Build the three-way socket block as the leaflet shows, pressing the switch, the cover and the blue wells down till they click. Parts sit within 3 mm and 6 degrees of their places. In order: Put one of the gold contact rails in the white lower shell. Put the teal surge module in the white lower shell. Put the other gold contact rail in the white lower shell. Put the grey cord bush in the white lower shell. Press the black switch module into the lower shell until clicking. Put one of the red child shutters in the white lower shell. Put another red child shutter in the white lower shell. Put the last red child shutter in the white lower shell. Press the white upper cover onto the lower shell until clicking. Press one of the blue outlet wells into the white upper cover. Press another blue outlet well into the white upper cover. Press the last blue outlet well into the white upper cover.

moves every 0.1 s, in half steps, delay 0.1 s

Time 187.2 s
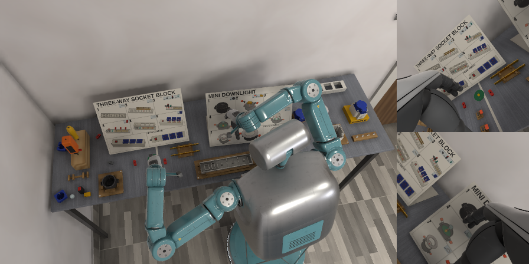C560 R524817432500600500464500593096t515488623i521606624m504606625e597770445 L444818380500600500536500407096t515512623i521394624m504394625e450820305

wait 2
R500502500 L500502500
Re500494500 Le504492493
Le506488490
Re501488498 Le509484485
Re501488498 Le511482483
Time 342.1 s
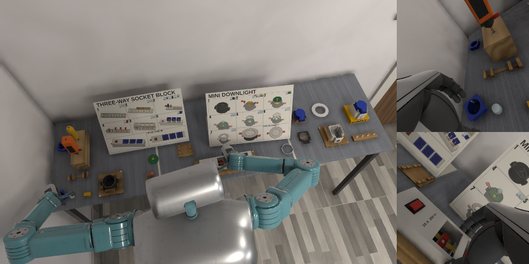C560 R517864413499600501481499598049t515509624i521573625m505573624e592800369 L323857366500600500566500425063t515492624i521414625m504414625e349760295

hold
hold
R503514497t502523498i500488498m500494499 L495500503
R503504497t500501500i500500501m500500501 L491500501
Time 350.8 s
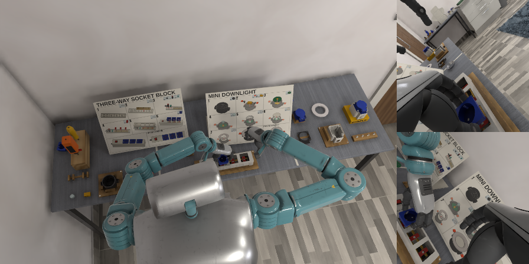C560 R546818411500600500454500589067t515506624i521588625m504588625e615769345 L513853409500600500402500480042t515483624i521426625m504425625e426804373

hold
L496502499500502500500
L494504500500504500500e492492504
L494510500e492490506
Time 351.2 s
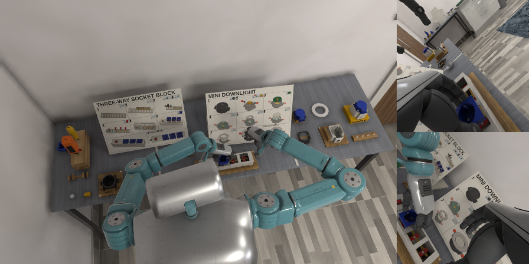C560 R546818411500600500454500589067t515506624i521588625m504588625e615769345 L513853409500600501402501482042t515483624i521426625m504425625e426804373

L496514501e496492505
L498514499e499494502
L500512500e501494503
L500512500e501494504
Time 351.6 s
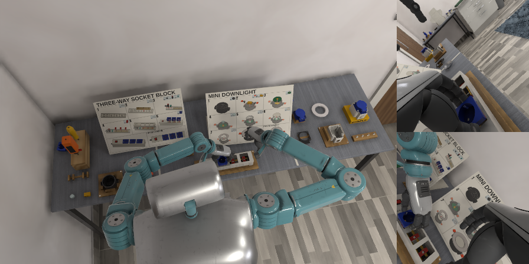C560 R546818411500600500454500589067t515506624i521588625m504588625e615769345 L512856409500600501402500483042t515483624i521426625m504425625e425802374

L502514501e501496503
L500510500
hold
hold
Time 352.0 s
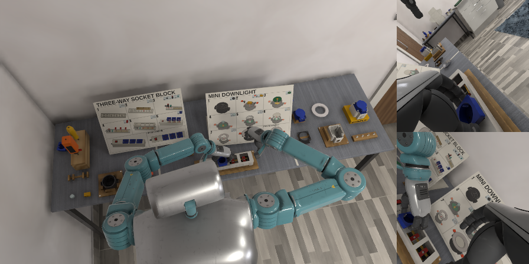C560 R546818411500600500454500589067t515506624i521588625m504588625e615769345 L512858409500600501402500483041t515483624i521427625m504425625e425801374

L500486500
L500472500
L500478500
L500492500
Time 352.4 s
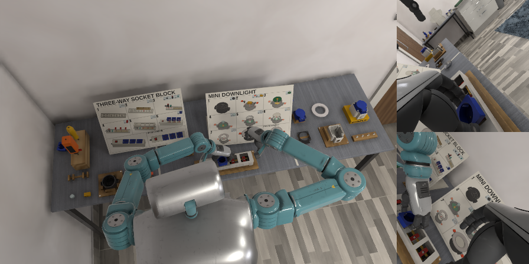C560 R546818411500600500454500589067t515506624i521588625m504588625e615769345 L512855409500600501402500483041t515483624i521427625m504425625e425800375

hold
hold
L501500498509500505500
L503498497520500509500
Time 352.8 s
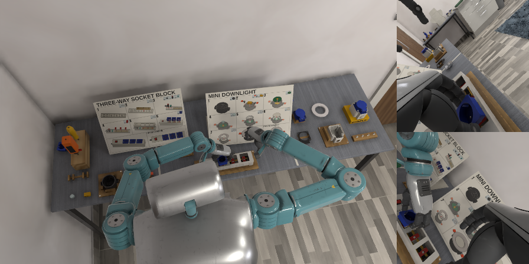C560 R546818411500600500454500589067t515506624i521588625m504588625e615769345 L512854409500600501402500483041t515483624i521427625m504425625e424800375

L504498495524502510500
L502500494523502512500
L501500496523500512500
L503500497522500511500
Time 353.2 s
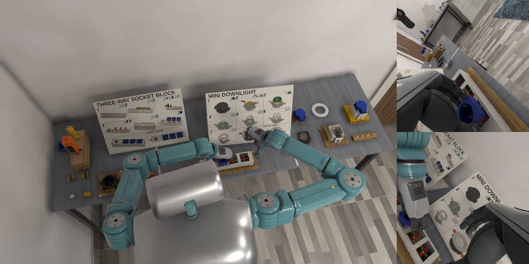C560 R546818411500600500454500589067t515506624i521588625m504588625e615769345 L512854409492598519402495483041t515483624i521427625m504425625e424798376

L501504496513502506500
L501508498
L498508499
hold
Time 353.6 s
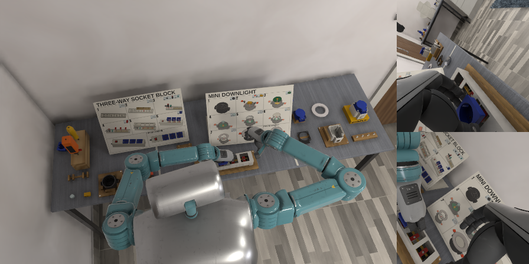C560 R546818411500600500454500589067t515506624i521588625m504588625e615769345 L513855409489596527402493483041t515483624i521427625m504425625e425798376

hold
hold
L499502502
L501504503
L502506501
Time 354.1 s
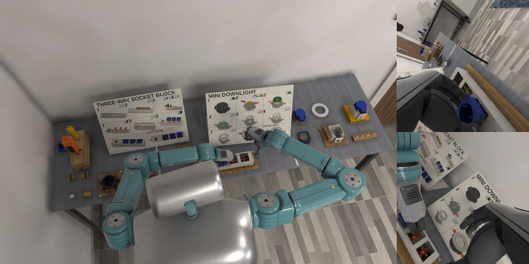C560 R546818411500600500454500589067t515506624i521588625m504588625e615769345 L512856409489596527402493483041t515483624i521427625m504425625e425798376

L500506500
hold
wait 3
L499500502
L499502502
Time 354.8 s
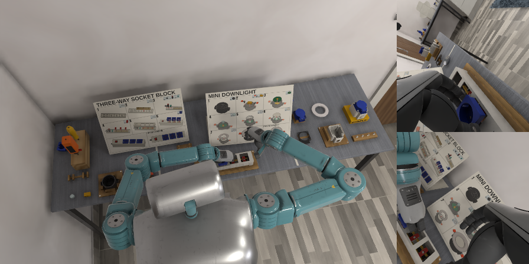C560 R546818411500600500454500589067t515506624i521588625m504588625e615769345 L513857409489596527402493483041t515483624i521427625m504425625e425799375

L499506502
L500508500
L501508498
L500506500
